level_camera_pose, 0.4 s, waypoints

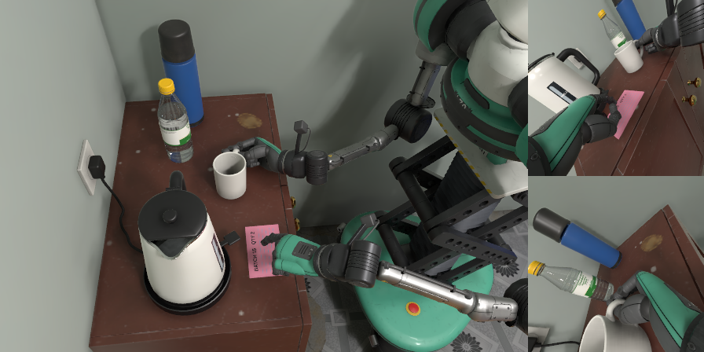R -85 781 704, -98 6 -19, -17 30 94, 0, tips 14 43 124, 24 48 125, 6 50 125, -10 43 56, -22 42 51. L 51 814 428, -19 97 12, 84 22 -49, 0, tips 33 -78 94, 29 -110 121, 5 -40 64, -10 -38 58, -22 -38 54. Camera 837, 0 77 63, 100 -1 0
R479695426402506481483530594000t500500500i500500500m500500500r500500500l500500500 L513703357481597512584522451000t500500500i500500500m500500500r500500500l500500500

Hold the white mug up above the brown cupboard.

R479694426402505481484532593000t502516493i497491496m499494497 Lr500500501
